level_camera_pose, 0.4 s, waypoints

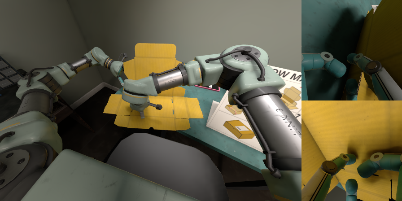R -53 425 336, -3 88 46, -75 28 -59, 9, tips 0 0 147, 16 9 108, -16 9 108. L -92 369 495, 86 47 -22, 42 -88 -21, 9, tips 0 0 147, 16 -9 108, -16 -9 108. Base. Head 17 49. Camera 443, 0 75 66, 100 0 0
R487606334497588546425528441009t500500500i500500500m500500500 L477592374586547478542412479009t500500500i500500500m500500500 B500500500 E500500

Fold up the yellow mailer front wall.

R498595334497589545430530435012t500497503 L450590373579560487561421505009m499500500
